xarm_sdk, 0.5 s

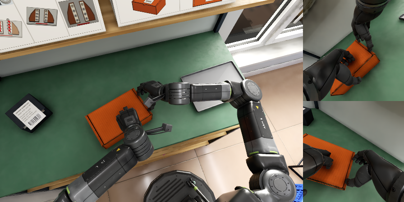R 554 -114 938, 2 30 -96, 99 -14 -3, 68, tips 16 5 124, 22 90 125, 4 87 125, -13 88 122, -27 90 109. L 503 -18 940, 8 -2 -100, -96 26 -8, 62, tips 15 -8 124, 21 -84 125, 4 -86 125, -13 -78 122, -27 -80 109. Base. Camera 308 65 1652, 29 -26 -92, -61 -79 3
right.set_servo_cartesian([554.2, -113.6, 937.5, -178.5, -17.2, 81.8])
right.set_gripper_position(605)
right.move_thumb(15.8, 5.3, 123.9)
right.move_index(22.0, 89.8, 124.9)
right.move_middle(3.7, 87.5, 125.4)
right.move_ring(-12.8, 87.9, 121.6)
right.move_little(-27.2, 89.7, 109.0)
left.set_servo_cartesian([502.9, -18.1, 940.0, -175.3, 0.0, -105.4])
left.set_gripper_position(545)
left.move_thumb(15.1, -8.1, 124.2)
left.move_index(20.6, -83.5, 125.0)
left.move_middle(4.0, -85.7, 125.1)
left.move_ring(-12.7, -77.7, 121.8)
left.move_little(-27.4, -79.5, 109.2)
base.move(0.0, 0.0, 0.0)

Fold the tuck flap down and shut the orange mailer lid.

right.set_servo_cartesian([551.3, -111.3, 915.1, -176.6, -16.0, 81.4])
right.set_gripper_position(577)
right.move_thumb(15.1, 7.4, 124.3)
right.move_index(21.4, 86.9, 125.1)
right.move_middle(3.7, 87.3, 125.4)
right.move_ring(-12.8, 88.1, 121.6)
right.move_little(-27.2, 89.6, 109.3)
left.set_servo_cartesian([499.3, -17.2, 928.5, -179.9, 0.1, -105.4])
left.set_gripper_position(534)
left.move_thumb(15.3, -7.2, 124.2)
left.move_index(20.6, -83.8, 125.0)
left.move_middle(4.8, -81.2, 124.6)
left.move_ring(-12.6, -77.9, 121.8)
left.move_little(-27.4, -79.8, 109.2)
